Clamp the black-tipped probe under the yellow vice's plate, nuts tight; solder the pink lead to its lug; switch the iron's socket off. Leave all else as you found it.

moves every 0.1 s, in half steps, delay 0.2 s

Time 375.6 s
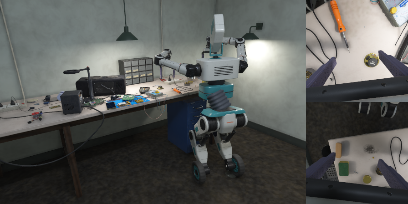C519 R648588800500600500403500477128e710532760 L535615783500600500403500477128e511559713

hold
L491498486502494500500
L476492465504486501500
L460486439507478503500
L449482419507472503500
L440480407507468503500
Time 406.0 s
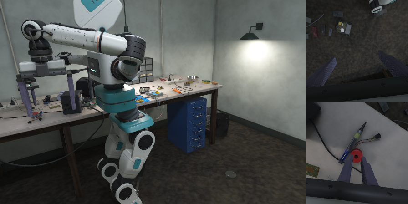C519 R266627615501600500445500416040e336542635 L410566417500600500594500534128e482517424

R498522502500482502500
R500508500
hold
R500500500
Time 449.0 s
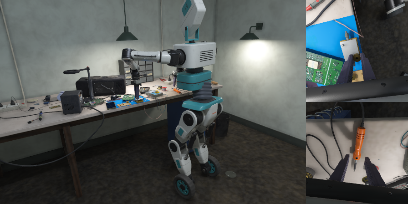C519 R556631757486592536406500465046e624537766 L460638680500600500534500406021e455537613

L500500500500610500500e500502498
L500500500500610500500
L500500500500610500500
R500500500 L500500500500610500500e500502500
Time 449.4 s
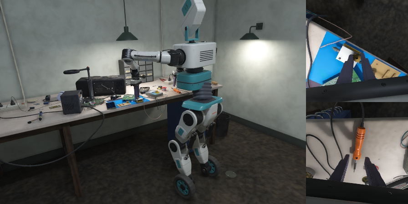C519 R556631757486592536406500465046e624537766 L460638680500600500444500417021e455537613

L500500498500610500500
L500500498500610500500e500500500
L500500498500610500500
L500500498500610500500e500498502
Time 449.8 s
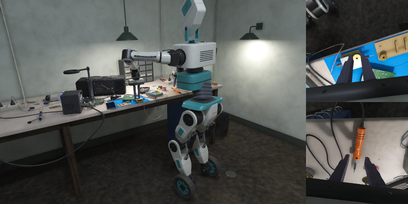C519 R556631757486592536406500465046e624537766 L460638680500600500401500486021e455538612

L500500500500610500500
L500500500500610500500
L500500500500610500500e500502498
L500500500500610500500
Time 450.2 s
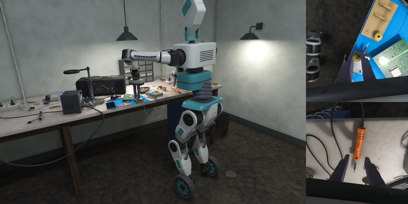C519 R556631757486592536406500465046e624537766 L460638680500600500423500564021e455538612

L500500500500610500500e500500500
L500500500500610500500
L498500500500610500500
L500500500500610500500e500498502
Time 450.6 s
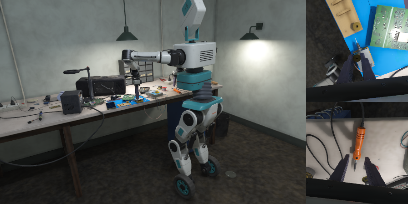C519 R556631757486592536406500465046e624537766 L460638680500600500495500600021e455539612

L500500500500610500500
L500500500500610500500
L500500502500610500500e500498500
L500500502500604500500
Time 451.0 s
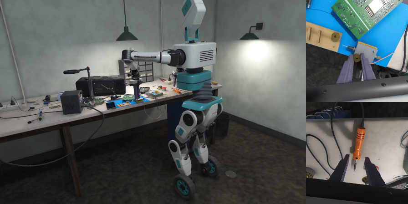C519 R556631757486592536406500465046e624537766 L460638680501600500571500571021e455539612

L500500502500572500500
L500500502500536500510
L500500502500514500500
hold
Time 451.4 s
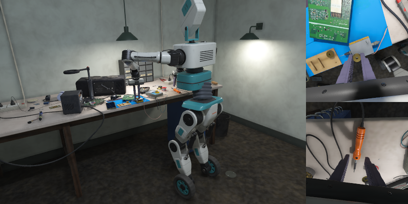C519 R556631757486592536406500465046e624537766 L460638680500600499597500523021e455539612

hold
hold
hold
L500500498500492500500
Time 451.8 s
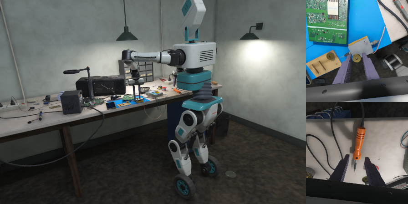C519 R556631757486592536406500465046e624537766 L460638680500600500598500521031e455539612

L500500500500454500500
L500500500500412500500e500496502
L500500500500394500500
L500500500500390500500e500498500
